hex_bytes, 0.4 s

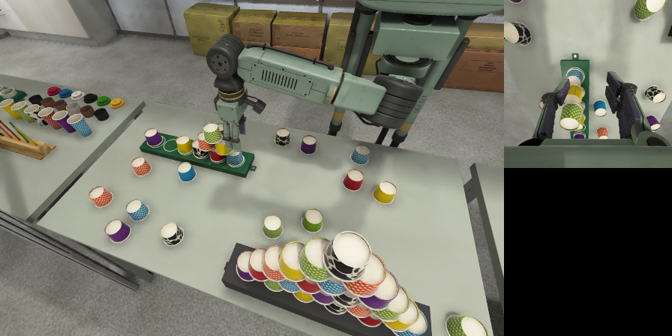R -75 501 512, -1 100 0, -34 -1 -94, 62. Base. Camera 1517, -5 78 62, 100 7 0

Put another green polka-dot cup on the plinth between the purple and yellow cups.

C739C989A8008008007C0800800800
